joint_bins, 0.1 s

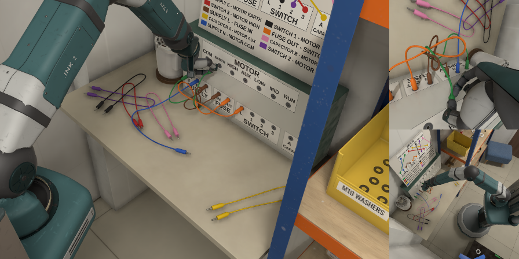R joints 12 53 87 2 -104, 729 -175 983, 48 -69 -53, 37 71 -60, 1, tips 18 35 106, 20 57 109, 6 46 63. Torso joints 759. Base. Camera -258 -393 1717, 69 19 -70, 27 -96 1

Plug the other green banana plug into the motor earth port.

128 130 125 129 128 0 128 128 128 128 128 128 128 128 128 128 128 128 128
